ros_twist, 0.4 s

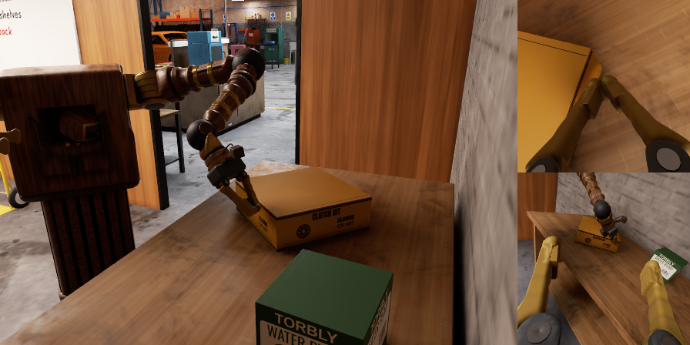R 429 -87 281, -1 100 -7, 100 1 7, 100. L 541 383 97, 57 38 -73, 55 -83 0, 0. Camera 1324 119 478, -89 32 -34, 35 94 -2

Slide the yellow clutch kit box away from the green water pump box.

right_twist: {linear: {x: 0.000, y: 0.000, z: 0.000}, angular: {x: 0.00, y: 0.00, z: 0.00}}
right_gripper: {position: 0.100}
left_twist: {linear: {x: 0.128, y: 0.145, z: 0.080}, angular: {x: -0.01, y: 0.04, z: 0.30}}
left_gripper: {position: 0.000}
